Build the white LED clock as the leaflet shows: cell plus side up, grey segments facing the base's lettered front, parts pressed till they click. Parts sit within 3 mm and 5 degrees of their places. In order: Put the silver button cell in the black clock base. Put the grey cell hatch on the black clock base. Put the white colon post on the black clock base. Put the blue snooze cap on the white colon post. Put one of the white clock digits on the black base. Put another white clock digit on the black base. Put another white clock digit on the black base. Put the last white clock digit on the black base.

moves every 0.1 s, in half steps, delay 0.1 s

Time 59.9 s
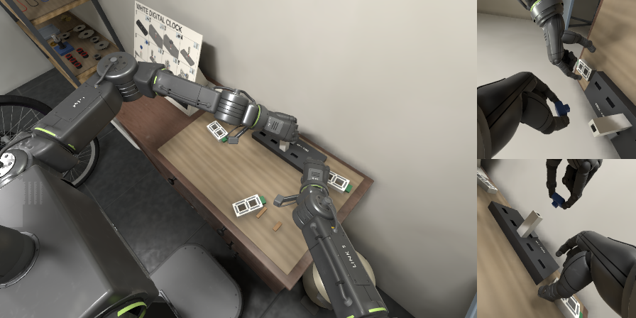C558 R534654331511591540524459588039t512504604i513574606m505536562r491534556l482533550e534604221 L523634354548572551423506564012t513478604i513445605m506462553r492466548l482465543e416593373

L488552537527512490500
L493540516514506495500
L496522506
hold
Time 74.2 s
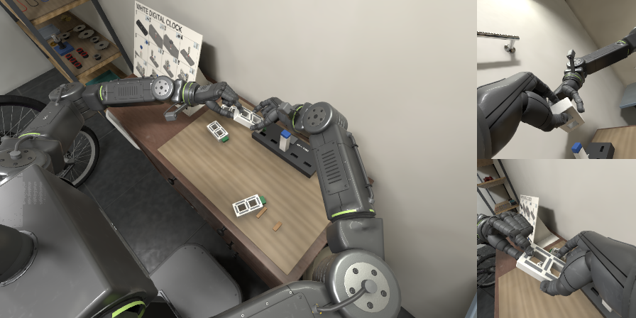C558 R499619355419558505508503600028t513511605i512567606m505537553r491536547l482535542e530600255 L487614357574559467439579503006t513474604i513447605m505464557r492466551l483466546e367613376

R544468491500500498500m500499506r500498505l500498505 Lm500500498r500500498l500500498
R538472491m500499506r500499503l500499503
Rm500500504r501498503 Le504520496
R506494496m500500503r501499503l501500501 Lm500499498r499499498l500499499e507538489
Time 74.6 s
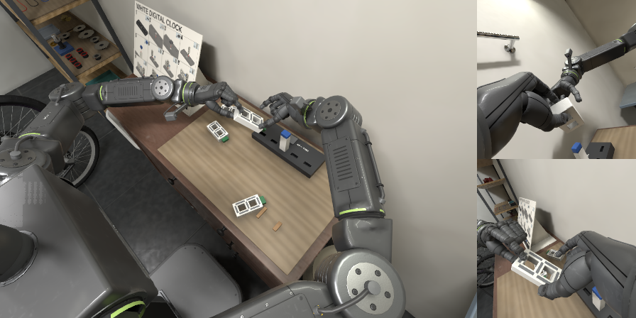C558 R505615355419559505508503600038t513505605i512574606m505536559r491535551l481533547e530597255 L487614357574559467439579503006t513474604i513447605m505464555r492466549l482467544e367613376

Ri501500500 Le509552485
R501498492498502498500r500500502 L502498498500498502500e515550485
R514498471497504488500t499501500l500500501 L520494493499490510500e524508502
R530496444497506478500r499500501l500500501 L537484485495484520500e541470517
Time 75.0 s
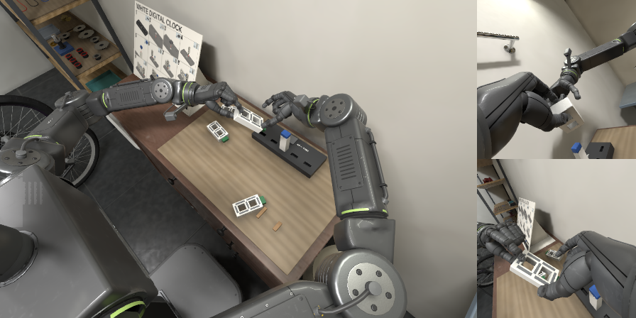C558 R506614354419559505508503600038t513504605i513574606m505536562r492534554l482533548e531597255 L487614357574559468438579503007t513474604i513447605m505463553r491465547l482466543e368620374

R541496417494508466500l500500501 L561480478492474531500e571470519
R545500399491510460500r500500501l500500501 L584482474489464541500
R545504389491510455500l500500501 L603496475485452547500
R544508385491510453500l500500501e505456391 L611512477485446551500
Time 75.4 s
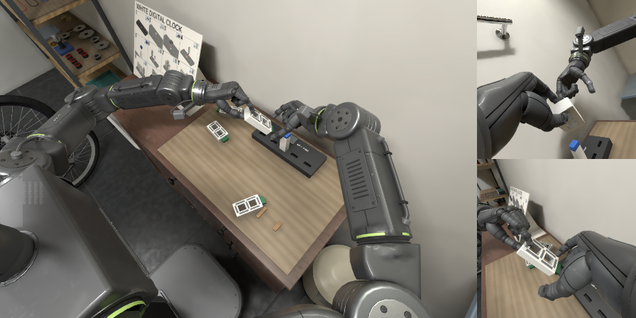C558 R512615343431572506513504599038t512505605i513574606m505536562r491533555l482533549e534591243 L496612354567569473427567492007t513474604i513447605m505463553r491465547l482466543e379617376

R542510385491510451500e499464392 L613528474486446553500
R540510385489512451500e491468394 L612536472486446553500
R540508385489512451500 L610544471486448553500
R540510385489512451500 L606556469486450553500e658448431
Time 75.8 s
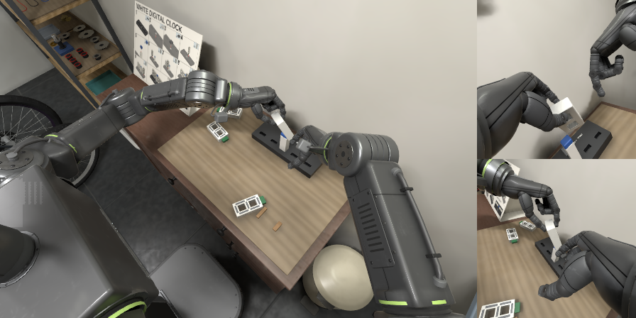C558 R521617323454589506521504598038t512505605i513574606m505536562r492534556l482533550e534585223 L515616351549585483417540462007t513474604i513447605m505463553r491465547l482466543e408618372

R541510387489510453500 L600568471487454551500e641428426
R539510389489510453500 L590582474489458547500e621420424
R533510400489510457500 L569586483492466537500e592432432
R528508416491510462500 L542580491495478522500e561458450
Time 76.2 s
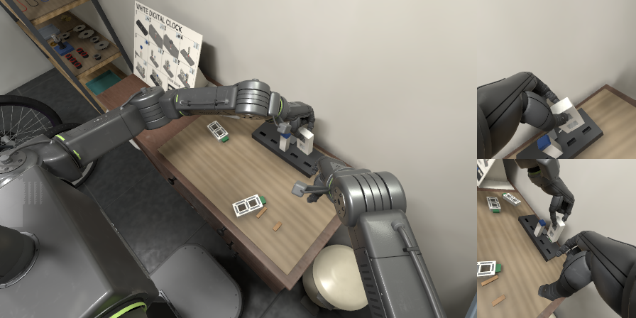C558 R529620304481598504529502596038t512505605i513574606m505536562r492534556l482533550e530584205 L533628346526595485423511437007t513474604i513447605m505463553r491465547l482466543e433608360

R518506441492506474500 L518560499499488512500e530484470
R508502469495502484500 L504534500
L498514500
hold
